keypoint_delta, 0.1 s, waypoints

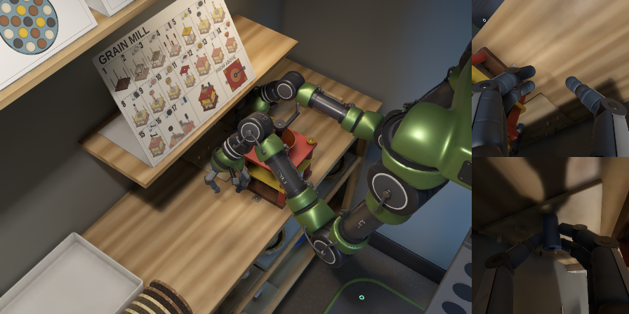R 32 1383 1311, -49 81 -33, 56 0 -83, 17, tips 0 -17 146, 12 19 147, -12 16 147. L -6 1285 1000, 0 100 0, -98 0 -19, 41, tips 0 30 146, 12 -28 146, -12 -28 147. Base. Camera 1427, 1 76 65, 100 -1 0

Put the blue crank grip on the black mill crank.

R501501500506498488490498512t500499500i500501500m500496500 L501500501502500499494500497t500500500i500500500m500500500 B500500500
